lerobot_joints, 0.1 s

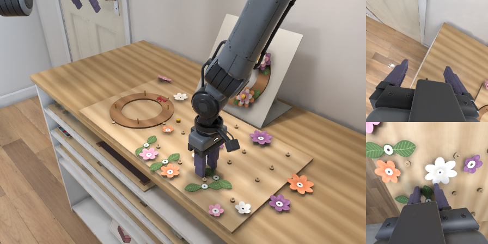R joints 0 74 -88 102 -2 -27 16, 50 -422 23, 0 0 -100, 96 -26 0, 37. L joints 5 2 29 99 -52 -75 24, 508 380 222, 45 0 -89, 0 -100 0, 94. Torso joints 787. Base. Camera -539 -684 612, 72 40 -57, 49 -87 0
{"right_j1.pos": 0.3, "right_j2.pos": 73.9, "right_j3.pos": -88.5, "right_j4.pos": 101.5, "right_j5.pos": -1.9, "right_j6.pos": -27.5, "right_j7.pos": 15.7, "right_grip.pos": 39, "left_j1.pos": 5.2, "left_j2.pos": 1.8, "left_j3.pos": 29.4, "left_j4.pos": 99.0, "left_j5.pos": -52.5, "left_j6.pos": -74.9, "left_j7.pos": 24.4, "left_grip.pos": 100, "t1.pos": 787.1, "forward.pos": 0.0, "left.pos": 0.0, "turn_left.pos": 0.0}

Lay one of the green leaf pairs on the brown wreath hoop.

{"right_j1.pos": 0.3, "right_j2.pos": 73.7, "right_j3.pos": -88.4, "right_j4.pos": 101.4, "right_j5.pos": -1.9, "right_j6.pos": -27.4, "right_j7.pos": 15.7, "right_grip.pos": 25, "left_j1.pos": 5.2, "left_j2.pos": 1.8, "left_j3.pos": 29.4, "left_j4.pos": 99.0, "left_j5.pos": -52.5, "left_j6.pos": -74.9, "left_j7.pos": 24.4, "left_grip.pos": 100, "t1.pos": 786.9, "forward.pos": 0.0, "left.pos": 0.0, "turn_left.pos": 0.0}
